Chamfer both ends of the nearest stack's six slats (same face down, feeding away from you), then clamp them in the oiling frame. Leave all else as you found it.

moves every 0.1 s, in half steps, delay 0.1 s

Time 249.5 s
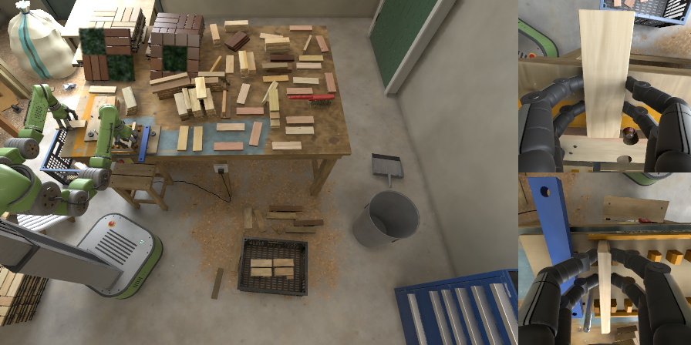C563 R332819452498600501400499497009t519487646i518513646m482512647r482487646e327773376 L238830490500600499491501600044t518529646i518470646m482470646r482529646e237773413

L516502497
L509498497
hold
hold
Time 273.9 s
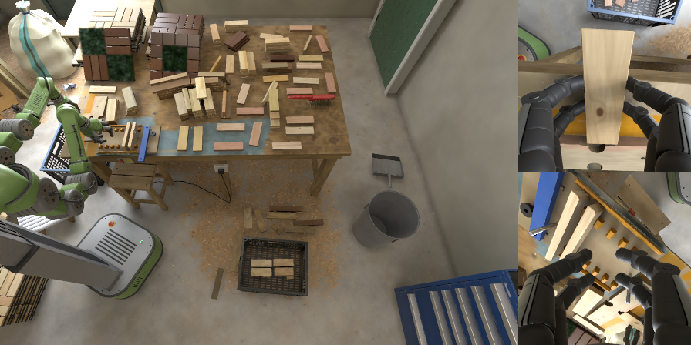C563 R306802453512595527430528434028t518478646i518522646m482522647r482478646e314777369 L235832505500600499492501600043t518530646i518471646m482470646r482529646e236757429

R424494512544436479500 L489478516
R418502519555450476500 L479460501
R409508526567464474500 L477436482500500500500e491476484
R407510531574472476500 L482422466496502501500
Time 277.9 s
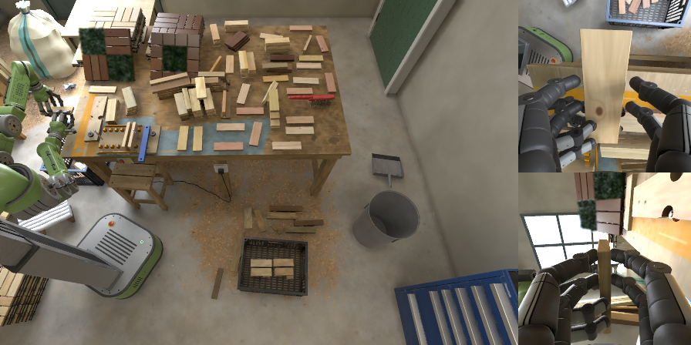C563 R245804488497511599500599489009t518487646i518513646m482513646r482487646e293777367 L229802494501599489497511599061t518538646i518461646m482462646r482537646e234744423

hold
L501492497
R506496494498500501500 L500476500
R516494491494502502500e505506496 L500460506e501490515
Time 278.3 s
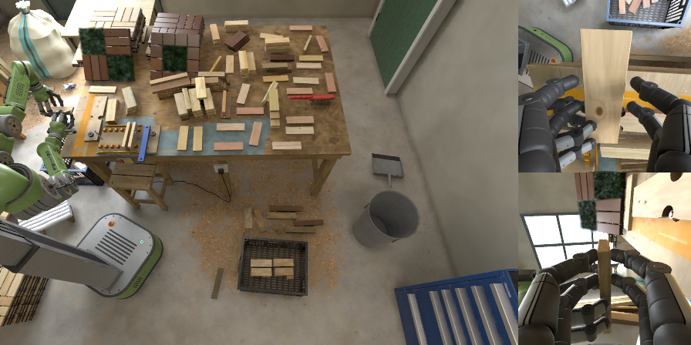C563 R245804488497511599500599489009t518487646i518513646m482513646r482487646e293777367 L229802494501599489497511599062t518538646i518461646m482461646r482539646e234744423

R537486479487504504500e529528474 L500460519
R557480469477504507500e545538458 L501468529
R577476458468502511500e554536453 L501482523
R586468455465504514500 L500488513
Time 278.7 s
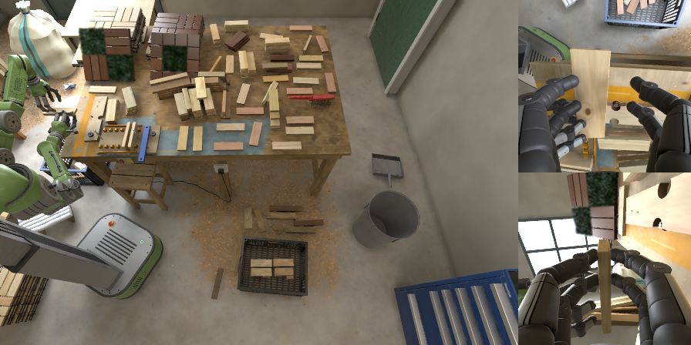C563 R254802484499523597496597477009t518487646i518513646m482513646r482487646e302784359 L229795499501599489497511599062t518539646i518461646m482461646r482539646e233740429

R585470451460510519500
R578470449456518525500
R570470450452528535500 L503500497501502502500
R562474450449538542500 L509502501501506502500
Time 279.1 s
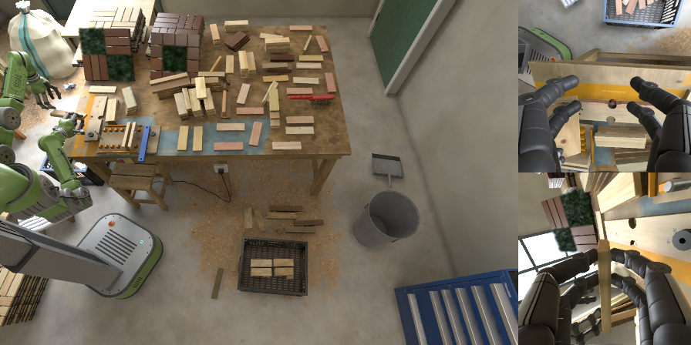C563 R269797475500547588483587454009t518487646i518513646m482513646r482487646e308786355 L229794500501599489497511599062t518539646i518461646m482461646r482539646e233740430

R557478450449548548500 L530508507502520499500
R555478448449554550500 L553516514504536499500
R555484448450560546500 L580522520504554499500
R555486450450566540500e499480534 L597528525506566498500e544522517
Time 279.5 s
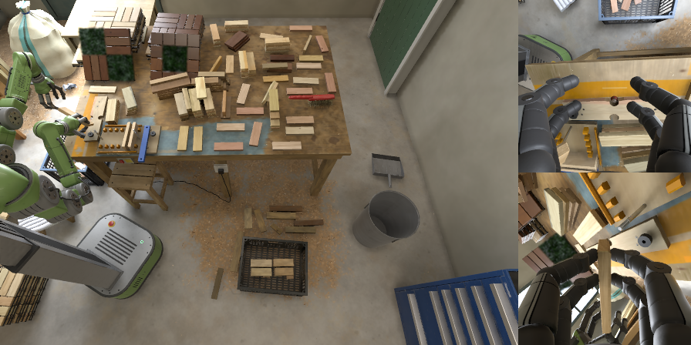C563 R280794464503575566443556440009t518487646i518513646m482513646r482487646e309782361 L234796502499600490511510599062t518539646i518461646m482461646r482539646e236741431

R555492457451566535500 L604532527506570498500
R555496463454564532500 L604532527508570498500
R561498474458562526500 L604530527507572496500
R567502480465556522500 L603532525504572494500
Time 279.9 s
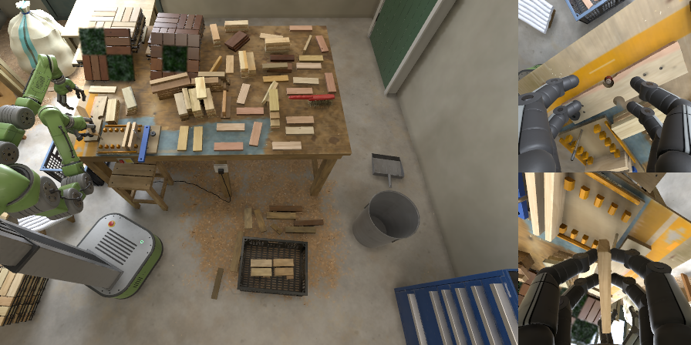C563 R291793454503593536410518460009t518487646i518513646m482513646r482487646e310776370 L254803508496600494555507583062t518539646i518461646m482461646r482539646e246743435

R569506492471548516500 L602530528504572494500e548502531
R569516498473538509500 L602530528504570494500e549500532
R562524503476526504500 L592528524504564494500e547492533
R553530501482516502500 L579524522504556494500e542488531
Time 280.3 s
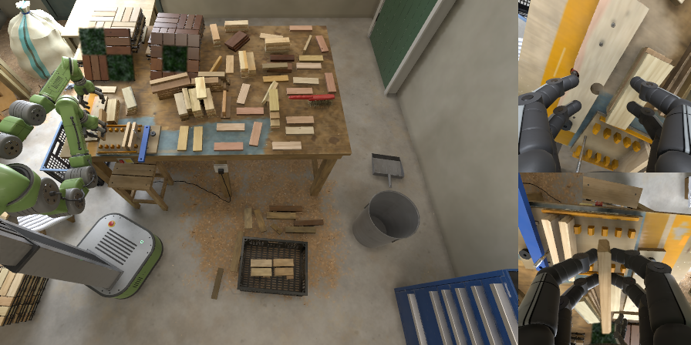C563 R305795452500599514401501490009t518487646i518513646m482513646r482487646e316770376 L275810514497600498589503545062t518539646i518461646m482461646r482539646e256743441

R542534499485508501500e512496511 L556516515503540495500e531488524
R531532498489504499500e509496508 L536508507503526497500e520488517
R520522498494500500500 L517500501e509490510
R514512498496500499500 Le504496505
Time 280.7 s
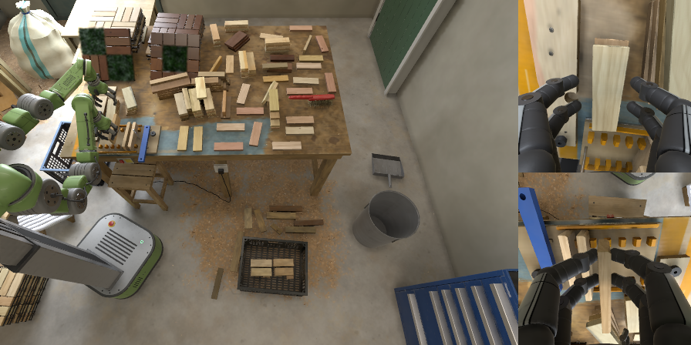C563 R314803452500600501400500498009t518487646i518513646m482513646r482487646e320768379 L289814519500600500599500515062t518539646i518461646m482461646r482539646e263740446

R507506496 L499498496
hold
hold
hold
